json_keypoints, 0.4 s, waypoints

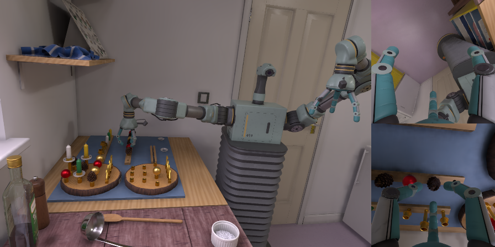R 98 -706 99, 0 0 -100, 97 -26 0, 50, tips 0 -33 146, 29 16 147, -28 17 147. L 421 165 417, 0 0 -100, 0 -100 0, 142, tips 0 82 147, 71 -41 147, -71 -41 147. Base. Camera 1285 -412 568, -96 1 -27, -1 100 8
{"right": {"points": [98.3, -705.6, 219.3, 64.2, -696.7, 99.4, 131.9, -714.8, 99.3], "thumb": [0.0, -33.0, 146.2], "index": [28.9, 16.2, 147.0], "middle": [-28.4, 16.9, 146.9]}, "left": {"points": [421.1, 165.4, 537.5, 420.9, 84.4, 417.5, 420.7, 246.5, 417.5], "thumb": [0.0, 82.0, 146.6], "index": [71.1, -41.1, 146.5], "middle": [-71.1, -41.0, 146.5]}, "base": [0.0, 0.0, 0.000]}

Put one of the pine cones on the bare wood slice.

{"right": {"points": [98.8, -704.9, 174.1, 64.9, -696.1, 54.2, 132.1, -714.1, 54.0], "thumb": [0.0, -33.1, 146.1], "index": [28.9, 16.0, 147.0], "middle": [-28.3, 16.9, 147.0]}, "left": {"points": [421.1, 165.1, 537.5, 420.9, 84.0, 417.5, 420.7, 246.1, 417.5]}}
